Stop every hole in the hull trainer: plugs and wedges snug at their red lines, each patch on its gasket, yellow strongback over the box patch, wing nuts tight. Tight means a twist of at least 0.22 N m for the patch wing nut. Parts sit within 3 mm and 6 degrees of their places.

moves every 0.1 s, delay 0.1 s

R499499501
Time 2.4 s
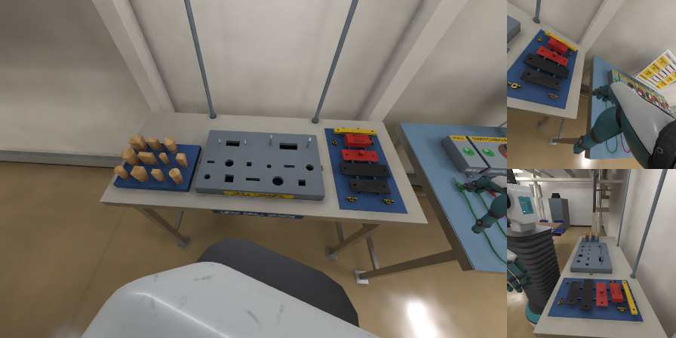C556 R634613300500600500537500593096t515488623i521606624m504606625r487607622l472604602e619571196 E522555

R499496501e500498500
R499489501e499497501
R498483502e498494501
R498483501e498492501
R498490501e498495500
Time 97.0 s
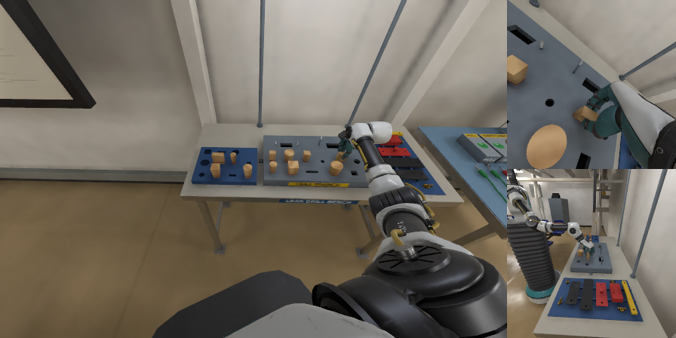C549 R599654407498600497501503600016t516529625i525560626m507560626r490543556l478541551e581600306 E477549

Rt500491499i500511500m500512499r500499502l500499501
Ri499511499m500511499r500499504l501497503
Rt500496500i499507500m500507500l500498505
Rr500499506
Rl500500502
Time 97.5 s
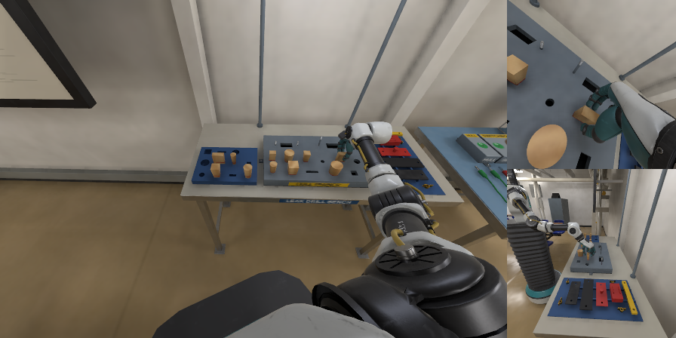C549 R599654407498600497501503600036t515521624i524572625m507572625r490541560l478539555e581600306 E477549

R498491498t500494500i500506500m500506500r500499505l501500502
R495478498r500500502
R481474498r500500502l501500502
R460480499501500500500l500500502
R443490499t500499500
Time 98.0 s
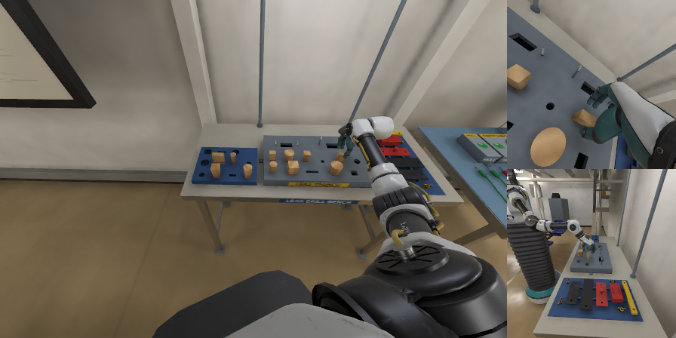C549 R593647407498600497501503600047t515516624i524578625m507578626r490540566l479539558e582602304 E477549

R436495499
R434498500500501499500
R434498500
R434499500
R434498499501500500500
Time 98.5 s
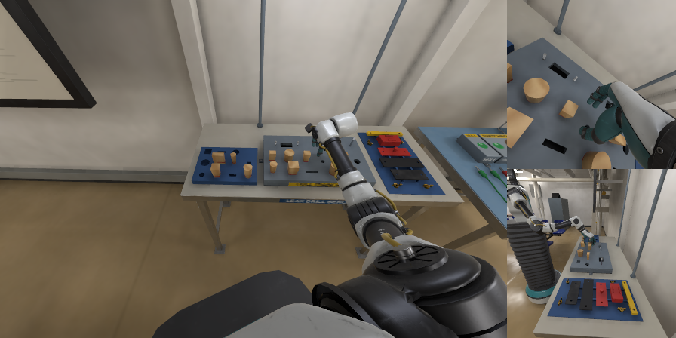C549 R561646407499600498502502600048t515515624i524578625m507578626r490540566l479539559e563613305 E477549

R434498499
R435498499
R435499499
R435499499
R435498499501500499500
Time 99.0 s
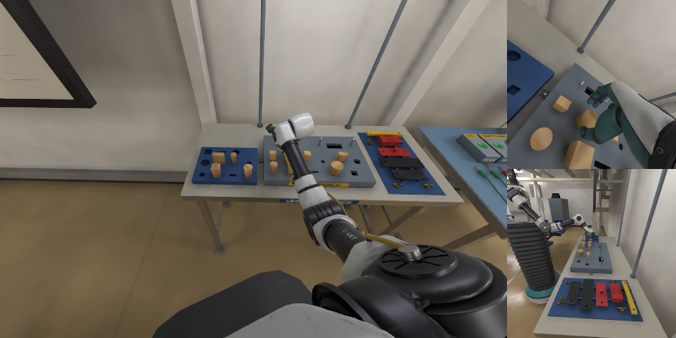C549 R527646407499600498502502600048t515515624i524578625m507578626r490540566l479539559e536617306 E477549

R435498500
R434498499
R435498499
R436499499501500500500
R441501499
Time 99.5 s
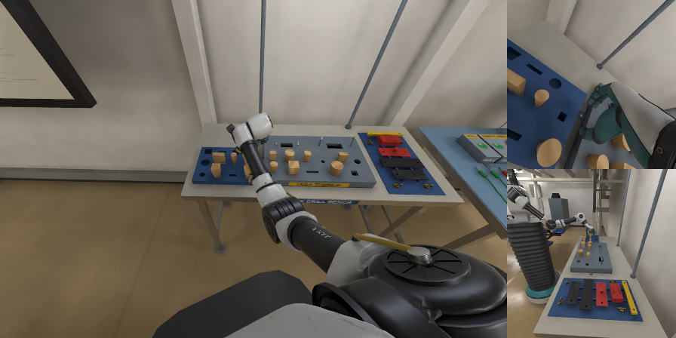C549 R494646407500600499503501600048t515515624i524578625m507578626r490540566l479539559e512610307 E477549

R451505499
R466508499
R482508499
R493504498
R499499499501500500500
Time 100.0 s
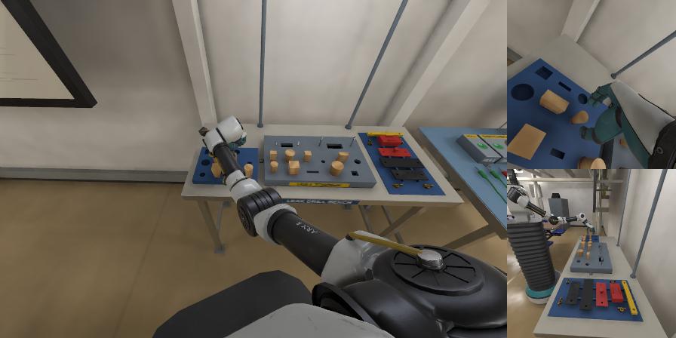C549 R476650407500600500503500600048t515515624i524578625m507578626r490540566l479539559e503605307 E477549

R500498498
hold
R499499498t500505500i500495500m500494500
R500504499
R500509499t500505500i500495500m500494500
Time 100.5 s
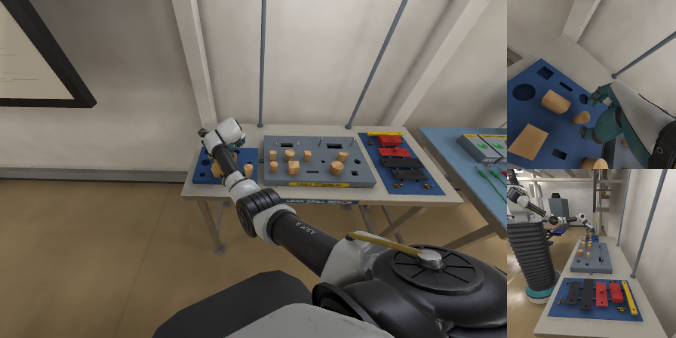C549 R476650407500600500503500600042t515518624i524575626m507575626r490540566l479539559e503605307 E477549

R501513498t500504500i500495500m500494500
R500514498t500504500i500495500m500494500
R500510498t500504500i500495500m500494500
Rt500504500i500495500m500494500
Rt500505500i500495500m500494500
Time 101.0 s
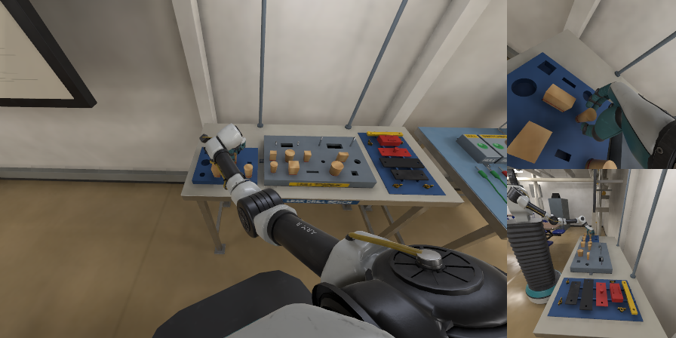C549 R476657407500600500503500600027t515524625i524568626m507565626r490540566l479539559e503605307 E477549

Rt500505500i500494500m500494500
Rt499505500i500494500m500494500
Rt499500500i500494500m500499499
Rt500505498i500498499m500497498
Rt501513496i499497498m499494497r500500498l500501499
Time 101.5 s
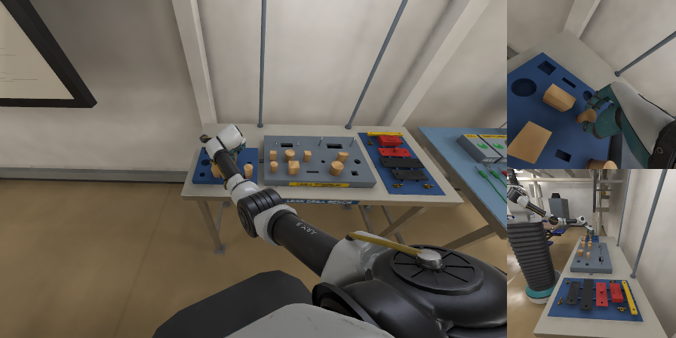C549 R476656407500600500503500600019t515526625i524560626m507560626r490540566l479539559e503605307 E477549

Rt502519495i499495498m499492497r500500497l501500497
Rt501514496m499493497r500500497l501501497
Rt501512497r500500497
Ri499493498r500500497l501500498
Rr500500497l500500498
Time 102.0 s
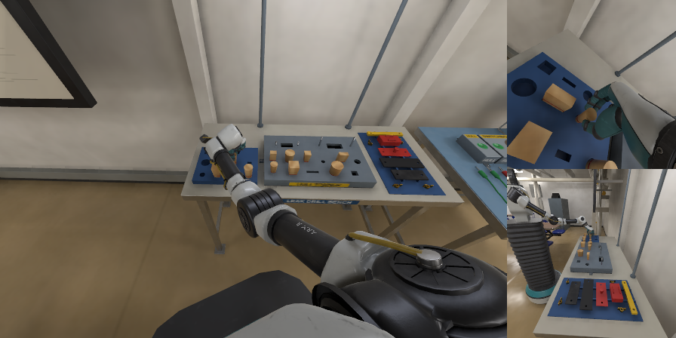C549 R476657407500600500503500600017t516529624i524561626m506560626r490540562l479540556e503605307 E477549

R500490499
R500476499r500500497l500500498
R500459499
R502446498r500501497l500501498
R515445498t500513497
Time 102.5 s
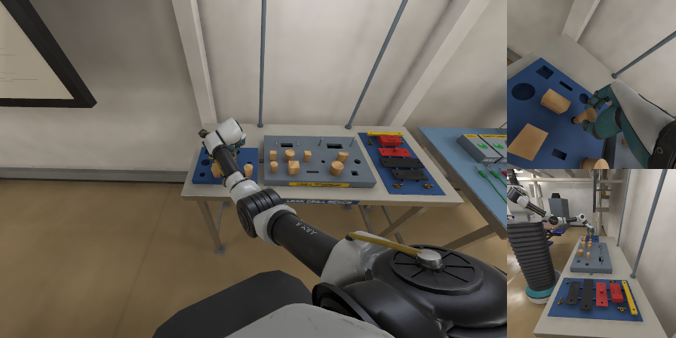C549 R476645407500600500503500600017t516529624i524561626m506560625r490540558l479540553e502605307 E477549

R535455498t501515496i498492497m500492497l500501499
R553472498t501517495m500491496r499501499l500501499
R563486498i498491497
R565495498t501515496i499493498m500492497r500501499
R566497498t501516496i499492498r500502499
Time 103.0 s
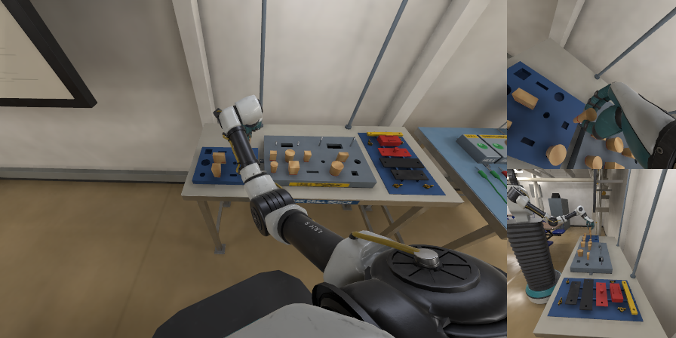C549 R499630407500600501502499600017t516529624i523561625m506560625r490542556l478542551e518611309 E477549

R565498498
R566498497i499492497
R565498497
R565497498
R566497498
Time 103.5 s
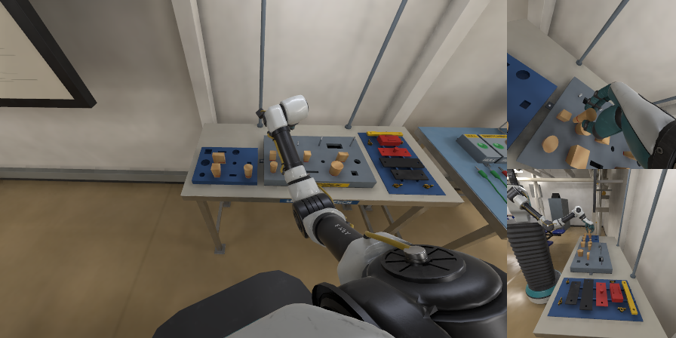C549 R533630406500600500502500600017t516529625i524561625m507560626r490543556l478542551e547614309 E477549

R566498498
R565499497
R565501497
R560508497
R550520498t501517495
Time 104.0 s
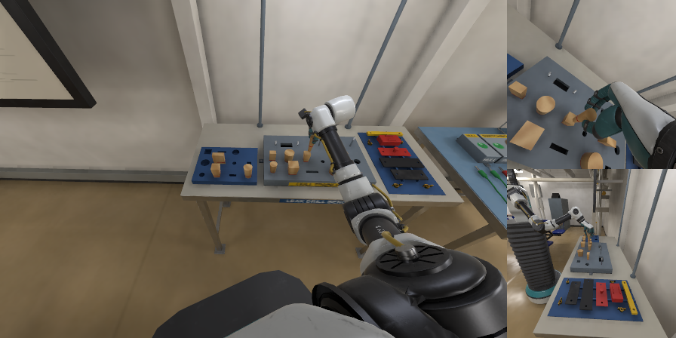C549 R567631406500600500502500600017t516529625i524561625m507560626r490543556l478542551e576606305 E477549

R534528498i498491497m499491496
R516528498
R504520499
R499509499t501512496i499494498m500494497
hold
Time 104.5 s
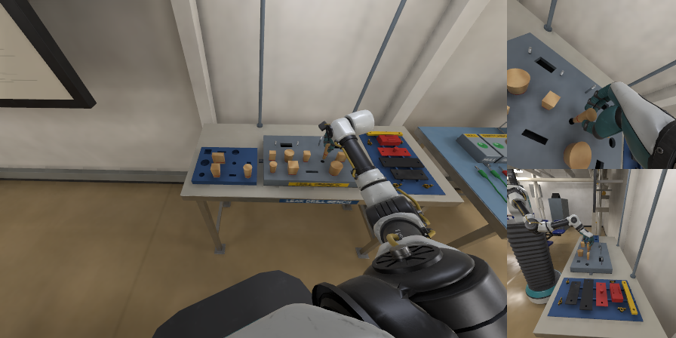C549 R579643406500600500502500600016t516529624i524561625m506560626r490543556l478542551e579606302 E477549

Rm500494498
Rt500513497
R500499499t500515496i499493498m500493497
R499503499t501518495i498491497m500491496
R499507499t501519495
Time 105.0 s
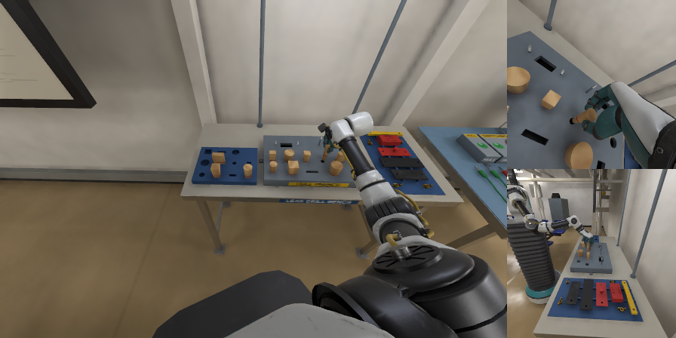C549 R579644406500600500502500600017t515528624i524561625m506560626r490543556l478542551e579606302 E477549

R499511499
R499514499
R499521499
R500525499
R499517498
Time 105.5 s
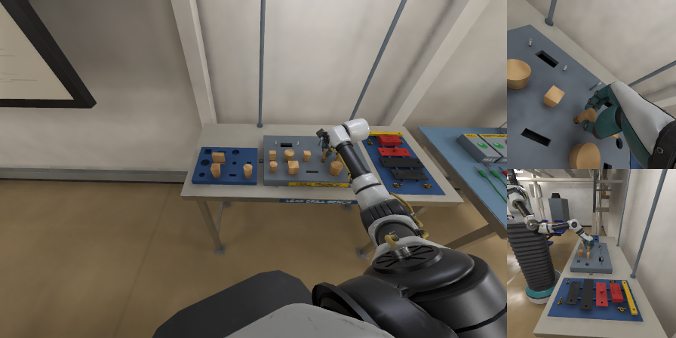C549 R579653406500600500502500600016t515529624i523561625m507560626r490543556l478542551e576609301 E477549

R499505498
R499502498t502521493i499490497m499491496
Rt502523492i499489496m499489496
Rt503526491i498487496m499488495
R499500498
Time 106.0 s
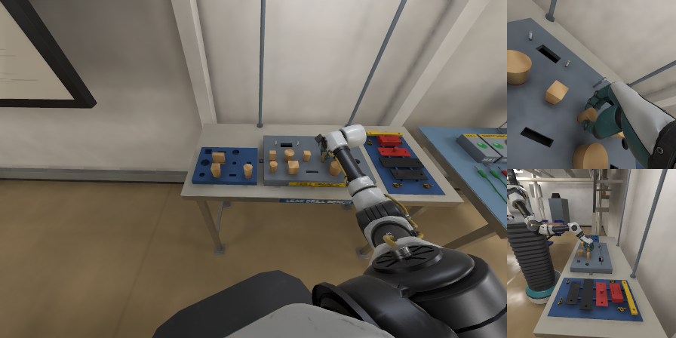C549 R579655407500600501502499600015t515529624i524560625m506559625r490543556l478542551e576610302 E477549

R499497498
R499496499i498487495
hold
hold
R499496498
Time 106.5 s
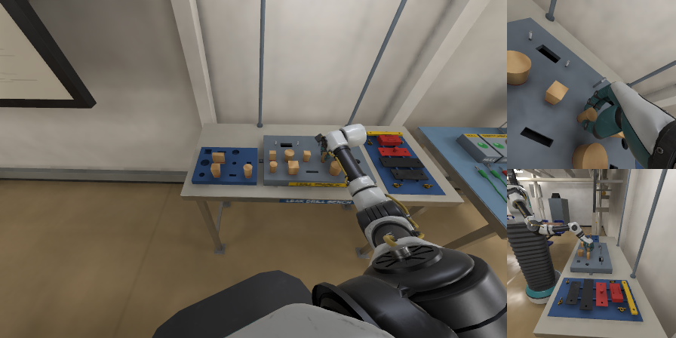C549 R579655406500600500502500600015t515529624i524560625m506559625r490543556l478542551e576609301 E477549

hold
Rt502520493i498490496m500491496
R499498499t501507498i499497499m500497499
R499499499t500499500i500501500m500501500
R499499498t500497500i500503500m500503500
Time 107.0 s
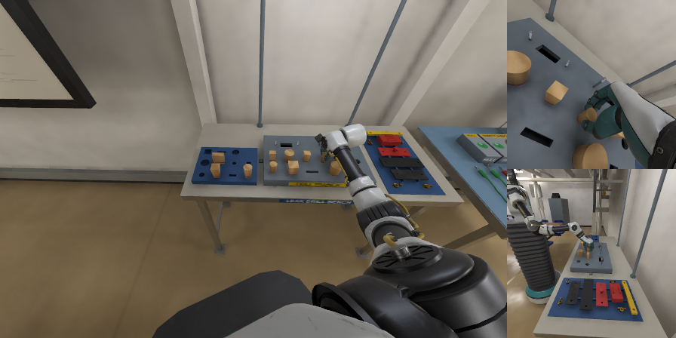C549 R579655406500600500502500600018t515528625i524561625m506560626r490543556l478542551e576609301 E477549

Rt500496500i500505500m500505500
Rt500488500i500514500m500516499r500498504l500499504
Rt500492500i500511500r500499503l500499503
Rt500496500m500508500r500498506l501498506
Rr500499504l500499503
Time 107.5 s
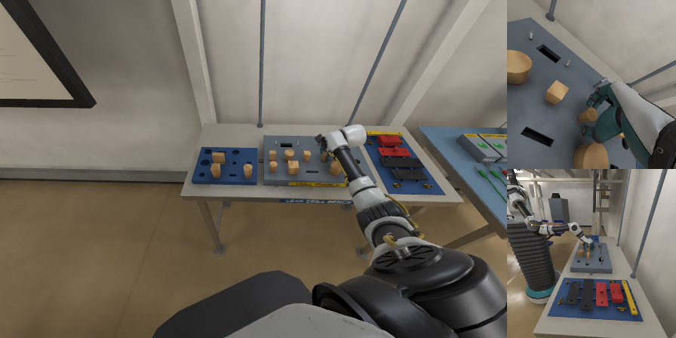C549 R579655406500600500502500600042t515518625i524574625m506576625r490542560l478540555e576610301 E477549

Rt500501500m500499500r500500504l500500503
R499491499t500491500i500510500m500509500r500500502l500500502
R497479498r500500502l501499502
R486474496501499500500r500500502l501500501
R466479492500498500500r500500502l501500501
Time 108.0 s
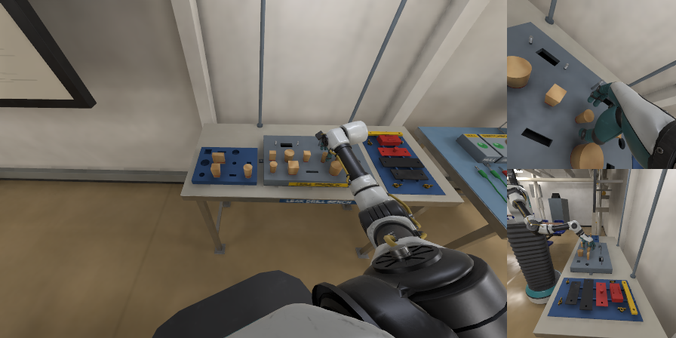C549 R577649406500600501502499600059t515510625i524584625m506584625r490541565l479539559e577609300 E477549

R449487488500497500500r500499501
R441493487500496500500
R439497487499495500500
R440498487499494500500
R439498487500493501500
